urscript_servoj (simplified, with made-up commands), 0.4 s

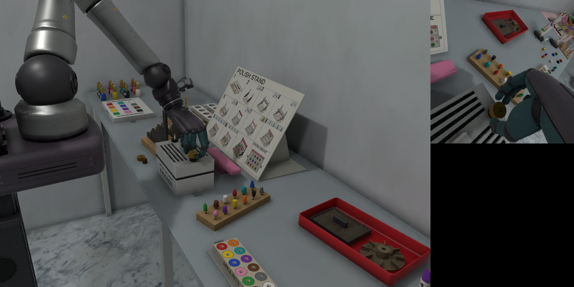R joints -67 50 -47 122 -6 24 102, 420 52 127, 0 0 -100, 40 -92 0, 30, tips 15 24 124, 24 69 126, 7 69 125, -10 41 65, -21 39 59. Torso joints 749. Base. Camera -23 -860 599, 45 80 -40, 87 -49 1
servoj([-1.1683, 0.8764, -0.8261, 2.1356, -0.1004, 0.4118, 1.7849])
rq_move(175)
set_thumb([0.015, 0.024, 0.124])
set_index([0.024, 0.069, 0.126])
set_middle([0.007, 0.069, 0.125])
set_ring([-0.010, 0.041, 0.065])
set_little([-0.021, 0.039, 0.059])
set_torso([0.749])
set_base([0.000, 0.000, 0.0000])

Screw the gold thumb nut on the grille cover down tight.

servoj([-1.0855, 0.9087, -0.9641, 2.4013, -0.6118, -0.5849, 1.2892])
rq_move(176)
set_index([0.024, 0.069, 0.125])
set_base([0.000, 0.000, -0.0001])
